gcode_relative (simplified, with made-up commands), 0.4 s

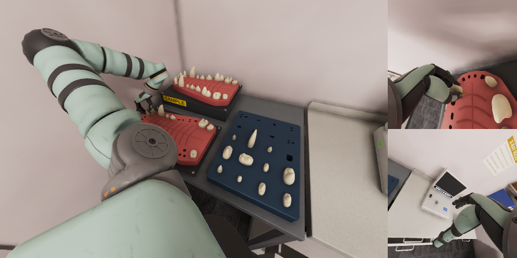R 429 -172 489, 0 0 -100, 100 0 0, 81, tips 13 -10 103, 18 89 104, 3 90 105. L 126 642 77, 0 0 -100, 93 -36 0, 11, tips 13 -26 105, 21 -50 105, 5 -49 106. Base. Head 58 44. Camera 67 72 469, 33 62 -71, 85 -52 -5

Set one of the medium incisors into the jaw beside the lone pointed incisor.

T1 G91 G1 X-0.1 Y0.3 Z-0.2
T2 G91 G1 X-40.4 Y25.9 Z-13.6 A0.0 B-0.3 C-12.3 S0.0
T2 M100 (thumb) 0.2 -3.2 -1.7
T2 M100 (middle) 0.1 1.0 -0.5
